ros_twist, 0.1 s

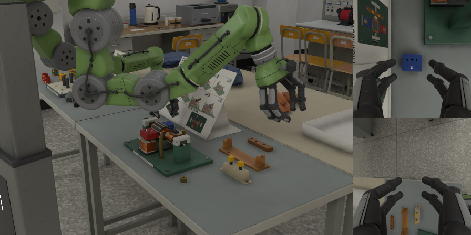R 373 -614 1122, 25 -35 -90, -94 15 -32, 41, tips 19 -29 147, 18 29 147, -18 29 147, -18 -29 147. L 623 157 866, -7 -30 -95, -97 23 0, 69, tips 19 43 146, 18 -42 146, -18 -42 146, -18 42 146. Base. Camera -551 -1173 1488, 64 69 -34, 72 -69 -2

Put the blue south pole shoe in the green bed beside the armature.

right_twist: {linear: {x: 0.003, y: 0.000, z: -0.001}, angular: {x: 0.00, y: 0.00, z: 0.00}}
right_gripper: {position: 0.042}
right_thumb: {thumb_x: 0.000, thumb_y: 0.000, thumb_z: 0.000}
right_index: {index_x: 0.000, index_y: 0.000, index_z: 0.000}
right_middle: {middle_x: 0.000, middle_y: 0.000, middle_z: 0.000}
right_ring: {ring_x: 0.000, ring_y: 0.000, ring_z: 0.000}
left_twist: {linear: {x: -0.013, y: -0.028, z: -0.073}, angular: {x: 0.00, y: 0.00, z: 0.00}}
left_gripper: {position: 0.069}
left_thumb: {thumb_x: 0.000, thumb_y: 0.000, thumb_z: 0.000}
left_index: {index_x: 0.000, index_y: 0.000, index_z: 0.000}
left_middle: {middle_x: 0.000, middle_y: 0.000, middle_z: 0.000}
left_ring: {ring_x: 0.000, ring_y: 0.000, ring_z: 0.000}
cmd_vel: {linear: {x: 0.000, y: 0.000}, angular: {z: 0.00}}
